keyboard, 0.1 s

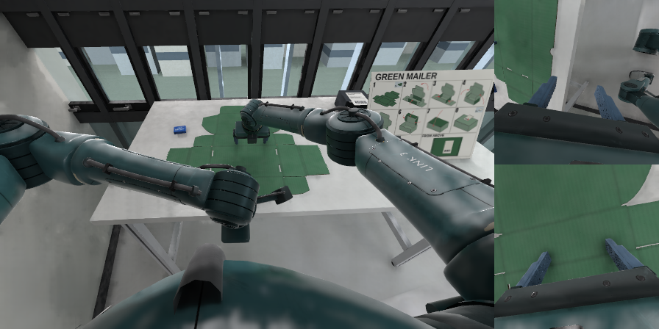R 14 497 609, -2 88 47, 100 0 4, 100. L -22 409 229, -1 92 38, 2 38 -92, 70. Base. Head -10 46. Camera 515, 0 72 69, 100 0 0

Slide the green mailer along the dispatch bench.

-
